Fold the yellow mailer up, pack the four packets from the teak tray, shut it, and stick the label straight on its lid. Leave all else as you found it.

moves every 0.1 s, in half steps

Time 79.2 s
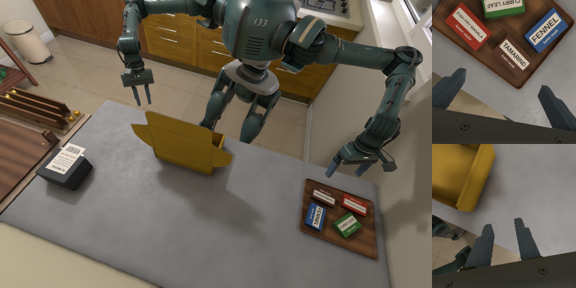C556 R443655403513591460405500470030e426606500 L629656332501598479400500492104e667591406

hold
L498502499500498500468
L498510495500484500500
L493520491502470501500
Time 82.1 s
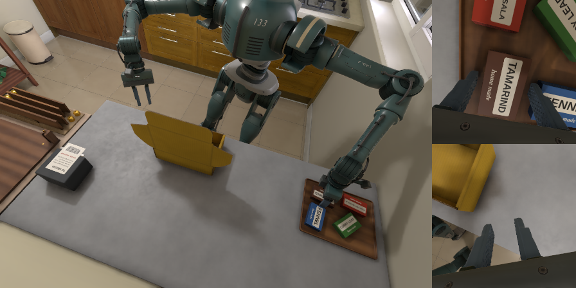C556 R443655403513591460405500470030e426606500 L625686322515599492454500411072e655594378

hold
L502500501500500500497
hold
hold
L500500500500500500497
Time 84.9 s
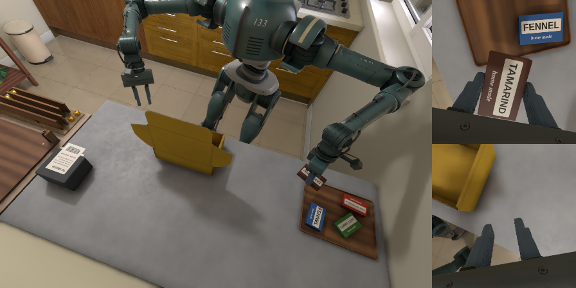C556 R443655403513591460405500470030e426606500 L604663331512598487427500431054e657594382

L404494542502526501500
L402494541502526501500
L402496541500528500500
L402496541500528500500
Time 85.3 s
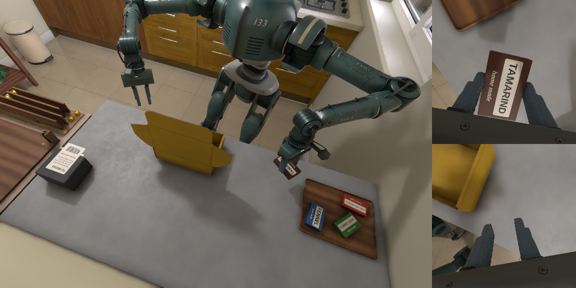C556 R443655403513591460405500470030e426606500 L580662341509598485413500451054e648595371

L404494542500528500500
L403494544500528500500e425506440
L401494543500528500500e418500441
L402494541500528500500e410502446
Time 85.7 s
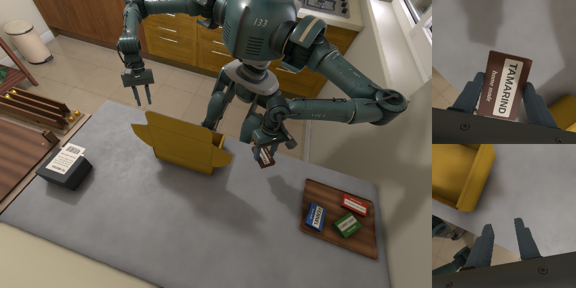C556 R443655403513591460405500470030e426606500 L558660351506598483404500470054e632597358

L403496539502528501500e407504454
L402496537502526501500
L399496533499528502500
L400498531499528502500
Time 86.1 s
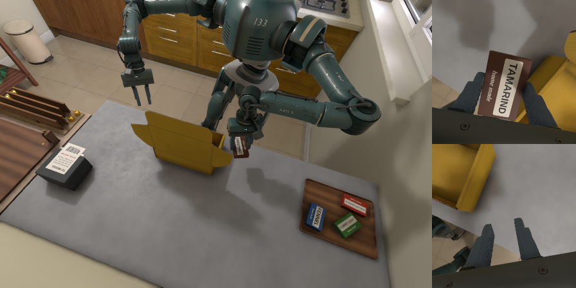C556 R443655403513591460405500470030e426606500 L536660359502598482400500492054e610598348

L399500529500528500500
L399502529500528500500e397498491
L399500529502528501500
L398498526500526500500
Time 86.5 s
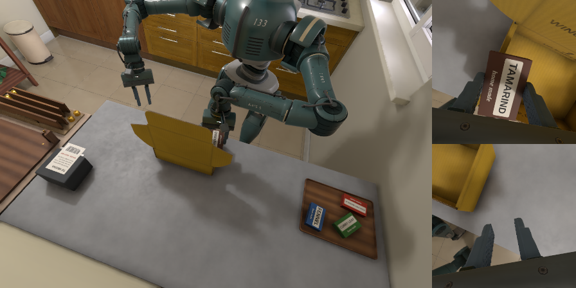C556 R443655403513591460405500470030e426606500 L513660365499599483401501513054e587599347

L398500526499526502500
L398504526499526502500
L399508522499522502500
L399518518e412508534
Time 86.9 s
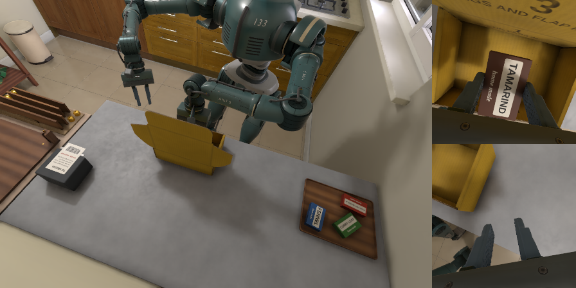C556 R443655403513591460405500470030e426606500 L491662371495598483404500530054e565601351

L406524512e419508537
L444518504500500500500
L485506500
hold
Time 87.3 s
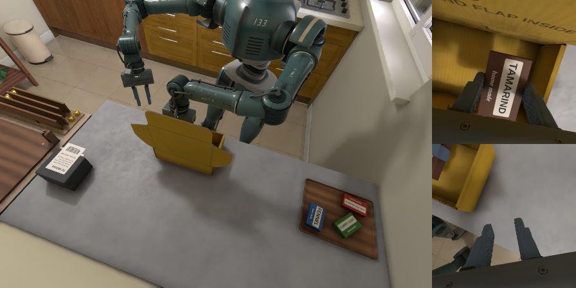C556 R443655403513591460405500470030e426606500 L480665372496599483405501530054e553602357

hold
hold
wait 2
L501498498
hold
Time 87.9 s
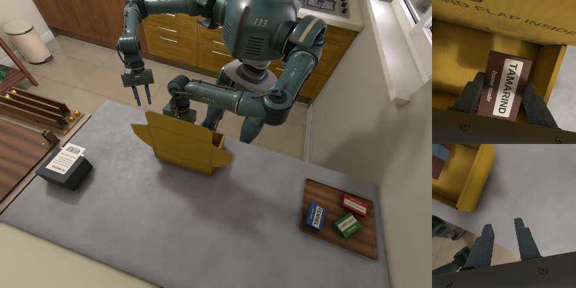C556 R443655403513591460405500470030e426606500 L481665372495598483405500530054e554602357

hold
hold
L500528496
L497558492
L495570491
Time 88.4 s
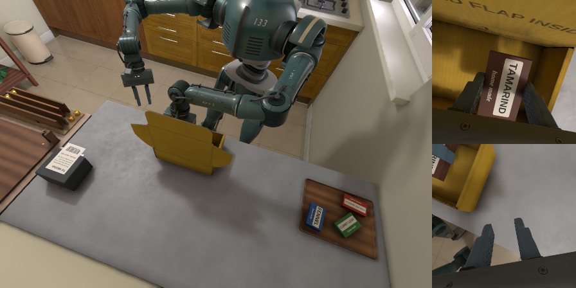C556 R443655403513591460405500470030e426606500 L480671371495598483404501530054e554606357

L497564492
L500558496
L501548498e499522506
L500534500e498514506
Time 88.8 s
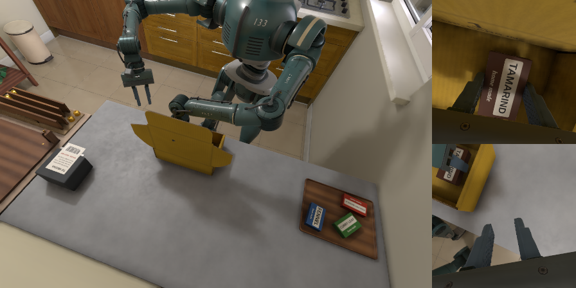C556 R443655403513591460405500470030e426606500 L480683370495598483405501530054e553612359

L499522502500500500511e498506504
L500510500
L500502500
L500500500
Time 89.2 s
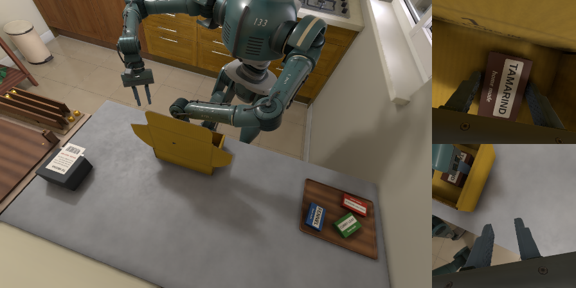C556 R443655403513591460405500470030e426606500 L480687370495598483405500530065e552613360

hold
hold
L500478500
L501454503
L504428510
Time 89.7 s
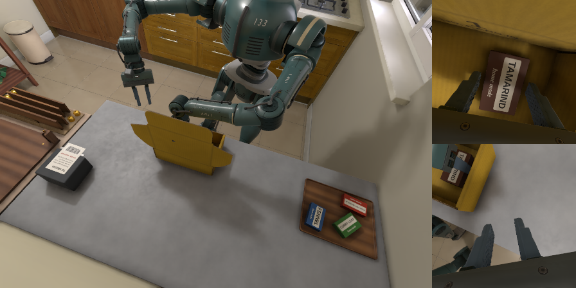C556 R443655403513591460405500470030e426606500 L480684370495598483405501530065e553611359

L510410517
L524404515500500500500e519446480
L544416510500502500500
L570446495500504500500
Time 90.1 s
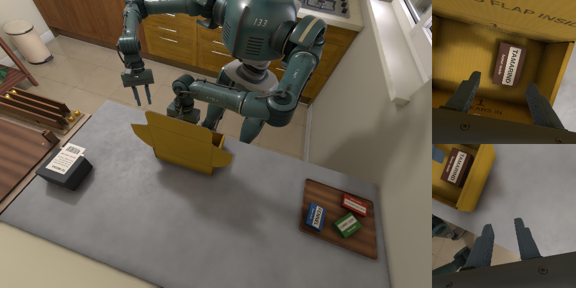C556 R443655403513591460405500470030e426606500 L484665373495598483405500530065e558601354

L591476480
L599494470501504498500
L600502469501504498500
L601504471501504498500e610494481
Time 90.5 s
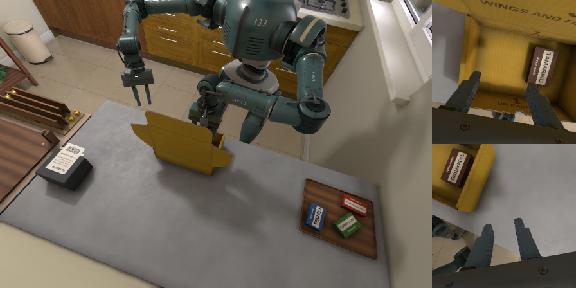C556 R443655403513591460405500470030e426606500 L506659367494598483406500533065e579599347

L601502471500504500500e608492491
L599502470500504500500e611492499
L599502470
L600502469501502498500
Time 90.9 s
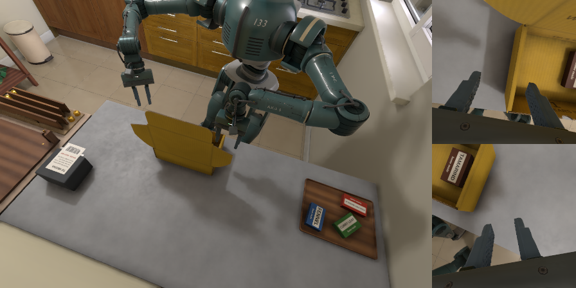C556 R443655403513591460405500470030e426606500 L529659361493598483407499536065e604598347

L599502466501504498500
L596502458501504498500
L592502452500504500500
L590502447500504500500
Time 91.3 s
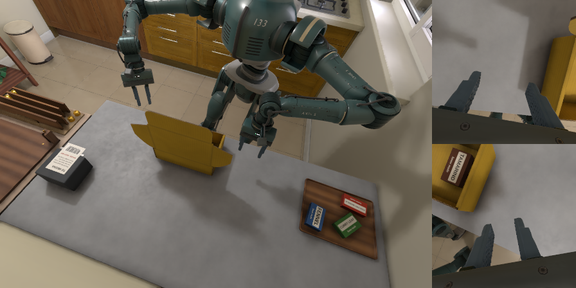C556 R443655403513591460405500470030e426606500 L550660352493598484408499539065e629597356

L586502441498504499500
L583502437499504497500
L583502437
L584504436500504500500
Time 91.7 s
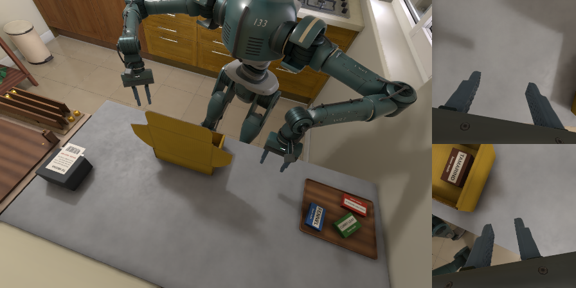C556 R443655403513591460405500470030e426606500 L567660340493598484409500542065e645596367

L584504436
L584502436498504499500
L583502437498504499500
L583502437500504500500
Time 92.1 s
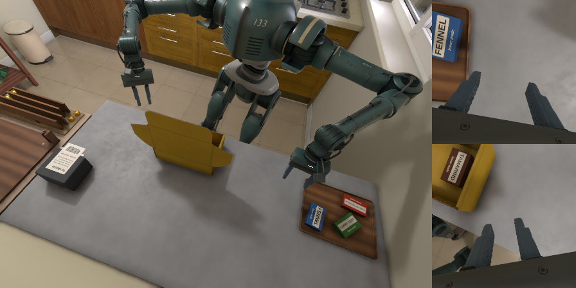C556 R443655403513591460405500470030e426606500 L588661324492598484410500544065e653595376

L581504437500504500508
L575518436499504497500
L569534436499504497500
L559556443500504500500
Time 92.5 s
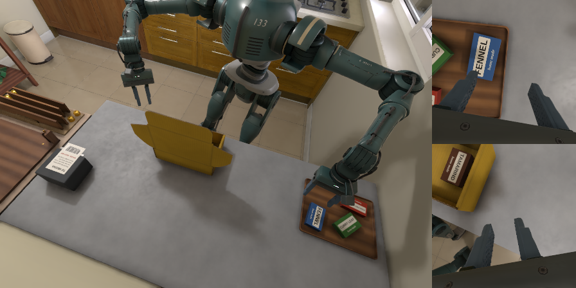C556 R443655403513591460405500470030e426606500 L605665310492599485412500547073e654594377

L548568453500504500500
L528544475498502499500
L509514493
L500500500
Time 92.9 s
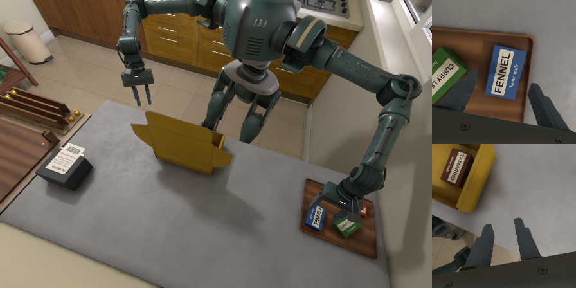C556 R443655403513591460405500470030e426606500 L612674304491598485413500549073e651595374

hold
hold
hold
hold
L497500501
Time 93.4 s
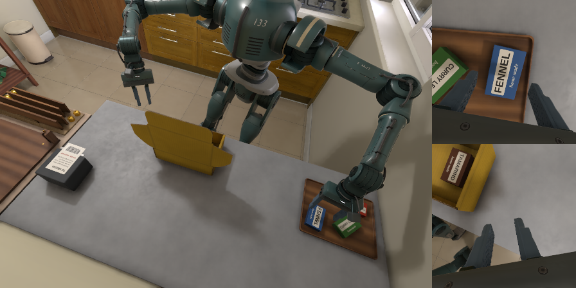C556 R443655403513591460405500470030e426606500 L612674304492598485413500549073e651595374

hold
hold
hold
L501522498
L500546496
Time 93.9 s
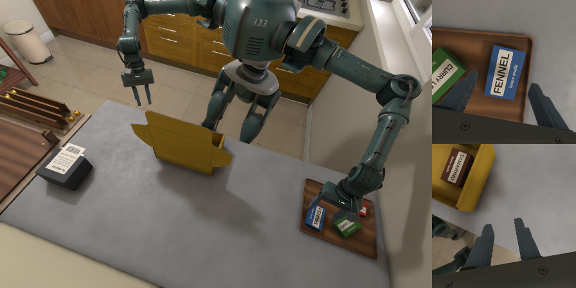C556 R443655403513591460405500470030e426606500 L611675304492598484413500549073e651596373

L498548495
L498540495
L497528497
L499518497
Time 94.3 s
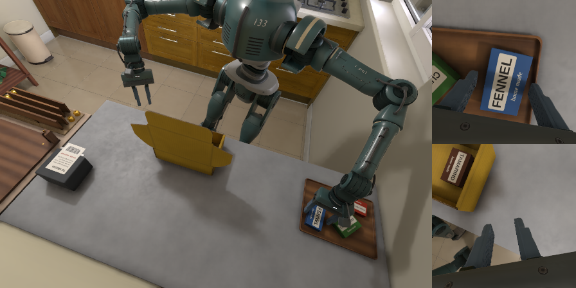C556 R443655403513591460405500470030e426606500 L611685303492598485413500549073e648598370

L499508497
hold
hold
L500500500500500500497
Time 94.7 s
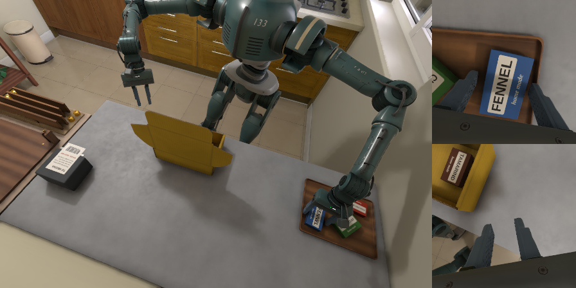C556 R443655403513591460405500470030e426606500 L611686302492598485413500549073e647598370

hold
L500500500500500500497
hold
L500500500500500500497
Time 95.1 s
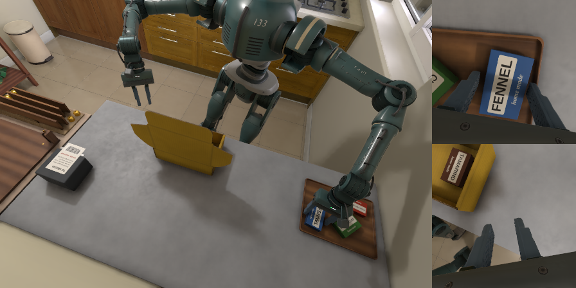C556 R443655403513591460405500470030e426606500 L611686302492598485413500549064e647598370

hold
L500500500500500500497
hold
L500500500500500500497
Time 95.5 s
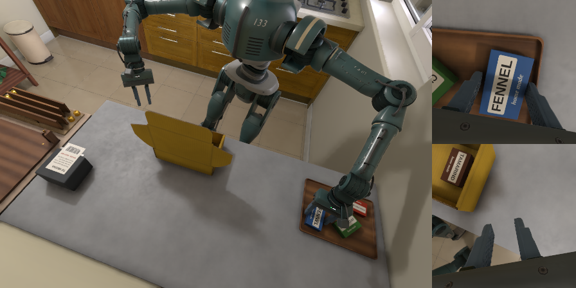C556 R443655403513591460405500470030e426606500 L611686302492598485413500549058e647598370

hold
L500500500500500500497
hold
L500500500500500500497
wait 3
